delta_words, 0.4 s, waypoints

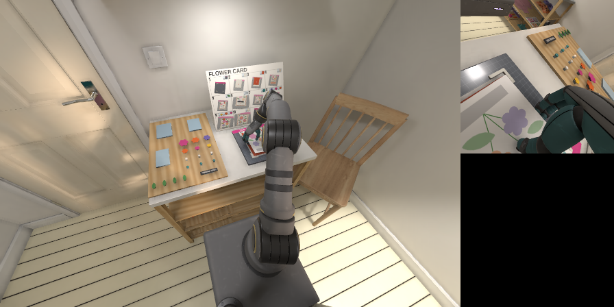R 111 548 546, 15 99 8, -92 17 -36, 34, tips 13 16 105, 18 63 105, 4 63 105. Base. Head -18 50. Camera 579, 0 77 64, 100 0 0

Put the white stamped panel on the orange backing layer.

R left 3 down 3 near 1 tipnear 2 tipleft 6 open 9t499495500i500504500m500503500 B500500500 E501500
